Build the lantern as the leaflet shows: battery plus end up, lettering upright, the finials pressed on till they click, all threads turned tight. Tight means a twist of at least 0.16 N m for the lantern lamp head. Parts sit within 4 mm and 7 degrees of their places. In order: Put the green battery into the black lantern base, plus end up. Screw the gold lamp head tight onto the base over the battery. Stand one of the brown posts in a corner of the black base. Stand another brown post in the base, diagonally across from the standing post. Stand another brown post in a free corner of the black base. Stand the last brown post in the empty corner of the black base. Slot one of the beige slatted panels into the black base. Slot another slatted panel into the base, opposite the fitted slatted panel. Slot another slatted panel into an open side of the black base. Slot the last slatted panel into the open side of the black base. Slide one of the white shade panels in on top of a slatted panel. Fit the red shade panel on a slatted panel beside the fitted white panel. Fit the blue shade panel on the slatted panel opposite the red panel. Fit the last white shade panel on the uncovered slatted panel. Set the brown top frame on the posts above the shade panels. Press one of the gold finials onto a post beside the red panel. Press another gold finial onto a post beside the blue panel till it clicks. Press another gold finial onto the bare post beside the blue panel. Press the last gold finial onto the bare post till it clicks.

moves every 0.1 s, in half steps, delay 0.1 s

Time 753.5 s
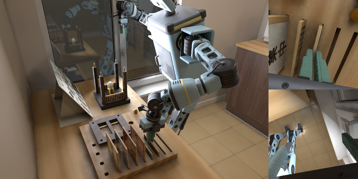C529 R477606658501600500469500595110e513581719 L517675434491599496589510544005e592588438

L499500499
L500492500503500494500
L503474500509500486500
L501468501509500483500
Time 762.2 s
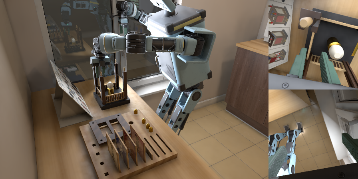C529 R477606659501600500469500595110e513581719 L445641546490599496590510542028e501574495

L602474459497500506500e546456421
L598492432497498506500
L587510412497498506500
L573520397496500504500
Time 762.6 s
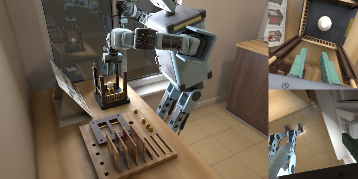C529 R477606659501600500469500595110e513581719 L468636533485599494589516542028e515564473

L560526390496500504500e577508410
L553532386497498506500e586516413
L552534385497498506500e594520419
L548536386496500504500e597524427
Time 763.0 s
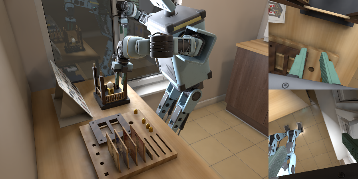C529 R477606658501600500469500595110e513581719 L480643509480598492588521543028e533567454

L546534384496500504500e604530435
L548536386497500503500e609534443
L546532384497500506500e616532453
L548534386497498506500e616534464
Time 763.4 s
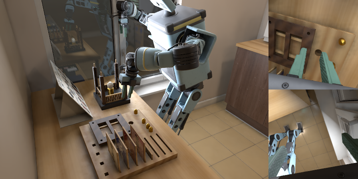C529 R477606658501600500469500595110e513581719 L490650485476597490587526542028e557574441

L548534386496498504500
L545530386497500506500
L548536386497500506500
L549534385496498504500
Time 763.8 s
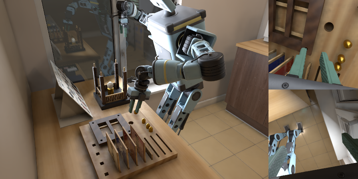C529 R477606658501600500469500595110e513581719 L500657460472595488586530542028e582582437

L549532387496498504500
L545532392497500506500
L541528404497500506500
L529520427
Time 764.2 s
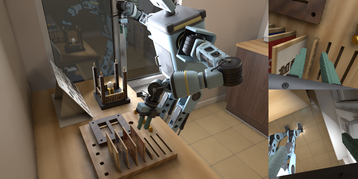C529 R477606658501600500469500595110e513581719 L509664437469594485584535542028e599588440

L517512455
L507506482499500501500
hold
hold
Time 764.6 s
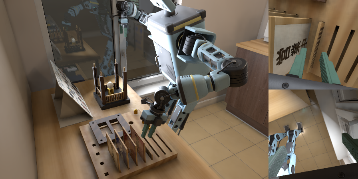C529 R477606658501600500469500595110e513581719 L512666431468593485584536541028e602588440

hold
L490522498501500499500
L482546498501500496500
L480552497
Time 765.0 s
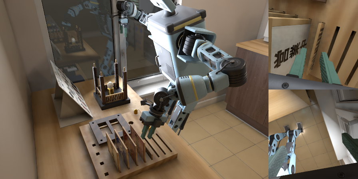C529 R477606658501600500469500595110e513581719 L510670431469594485584534542028e597588439

L484542496
L493524496
hold
hold
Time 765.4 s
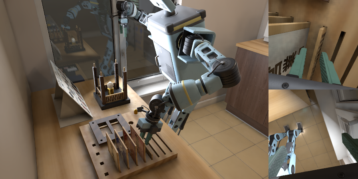C529 R477606658501600500469500595110e513581719 L508676430469594485584534542028e592588438

hold
L500500500500500500472
hold
hold
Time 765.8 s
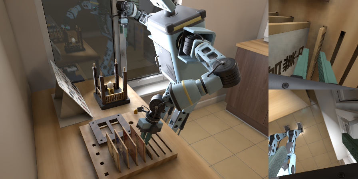C529 R477606658501600500469500595110e513581719 L508676430469594485584534542012e592588438

hold
L494500497500500500500
L494496497506500489500
L497490497510500479500
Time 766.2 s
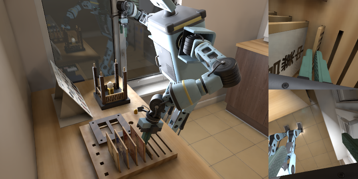C529 R477606659501600500469500595110e513581719 L509676431474596488586529542006e591587438

L499484499513500473500
L500480500514500472500
L499482501513500473500
L501484501512500477500
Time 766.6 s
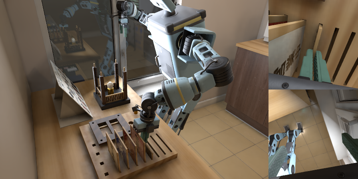C529 R477606658501600500469500595110e513581719 L509673431494600497590507544005e582586437

L501488501507500487500
L501484501503500494500
L503458503
L498428510
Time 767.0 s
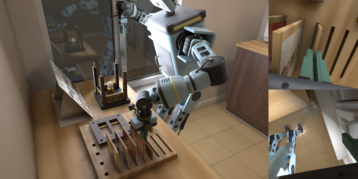C529 R477606658501600500469500595110e513581719 L509668431500600501590500544005e580584437

L484416541
L472420575
L465432599
L461446609e459476501
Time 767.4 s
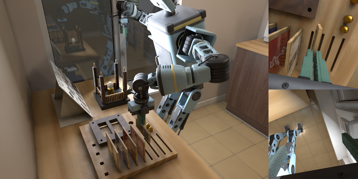C529 R477606658501600500469500595110e513581719 L505651445500600500590500544005e579581437

L459452613e448470504
L459452613e438466508
L459452613501502501500
L461454611
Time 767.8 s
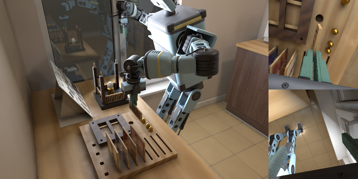C529 R477606658501600500469500595110e513581719 L496640469500600500590500543005e566574439

L461454611
L459452613e416456532
L461452611
L461452611
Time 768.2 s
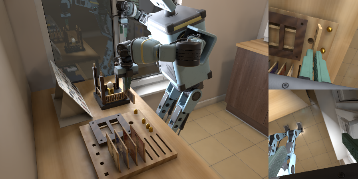C529 R477606658501600500469500595110e513581719 L488630493500600500590500543005e548566446

L459452613
L459452613e417460564
L459452613e422460571
L461452611501502501500e429464576
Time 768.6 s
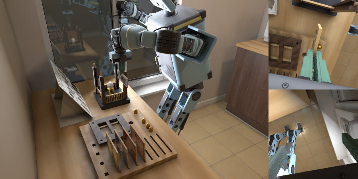C529 R477606658501600500469500595110e513581719 L479620517500600500590499543005e529558460

L464456609e433468583
L465454604e444466583
L472466583
L480476559
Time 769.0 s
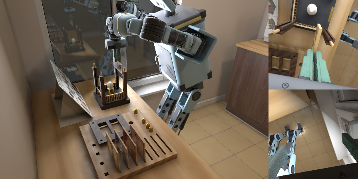C529 R477606658501600500469500595110e513581719 L472611537500600501591499542005e519553473

L490488530
hold
hold
hold
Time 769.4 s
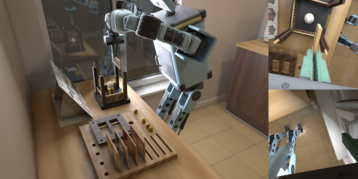C529 R477606658501600500469500595110e513581719 L470609542500600501591499542005e515551480

L505502528
L511502557
L515502578e477488554
L516504582e477488559
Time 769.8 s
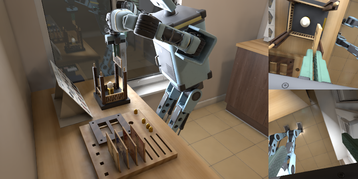C529 R477606658501600500469500595110e513581719 L472609552500600501591499542005e512550487

L512518561
L507532533
L501536513
L500534503
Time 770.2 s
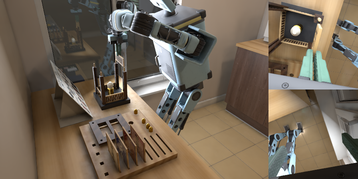C529 R477606658501600500469500595110e513581719 L474615562500600501591499542005e508552493

L500520500
hold
hold
hold
hold
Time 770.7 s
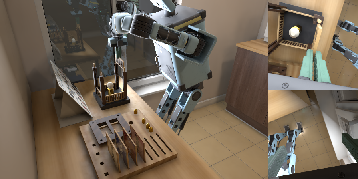C529 R477606658501600500469500595110e513581719 L474617562500600501591499542005e508553493

L500502500
L500504500
L500508500
L500510500
L500512500
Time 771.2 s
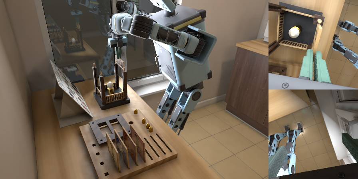C529 R477606658501600500469500595110e513581719 L474619562500600501591499542005e507554493

L500512500
L500512500
hold
L501502499
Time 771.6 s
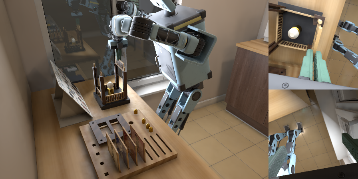C529 R477606658501600500469500595110e513581719 L474621562500600501591499542005e507555493

hold
L500500500
L500502500
L500526500e497504503
L500558500
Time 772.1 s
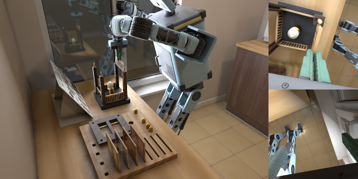C529 R477606658501600500469500595110e513581719 L474622562500600501591499542005e507555493

L499582501
L499592501
L499592501500500503500e484542510
L500588500497500506500
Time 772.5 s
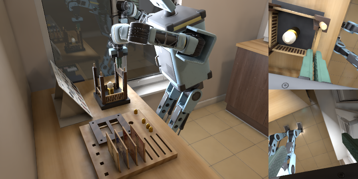C529 R477606658501600500469500595110e513581719 L474640562501600501591499542005e503564494

L500576500496500510500
L500566500494500511500
L497552500496500510500
L497550500497500508500e493518513
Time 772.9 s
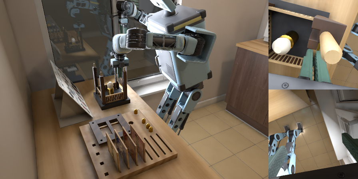C529 R477606658501600500469500595110e513581719 L474655562494600497590506543005e501571497

L499548499e494518511
L499544499
L497542500
L499540499
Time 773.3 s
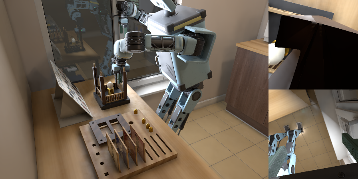C529 R477606658501600500469500595110e513581719 L474665562492600497590509543005e499576499

L499526499
hold
hold
L497500500499500501523
